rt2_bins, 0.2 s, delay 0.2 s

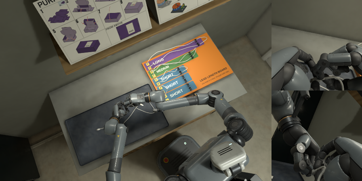R 605 129 155, 24 70 -67, 56 46 69, 0, tips 14 38 107, 25 53 108, 6 45 63, -14 43 56. L 599 130 142, -18 -73 -66, -97 2 24, 0, tips 16 -36 106, 25 -55 109, 6 -45 64, -14 -42 56. Base. Camera 286 218 1508, 25 -14 -96, -63 -77 -5

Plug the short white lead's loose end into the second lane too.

0 126 131 131 129 126 129 255 127 115 133 129 140 134 128 128 134 128 127 132 128 128 128 128 128 128 255 128 128 128 128 128 128 128 128 128 128 128 128 128 128 128
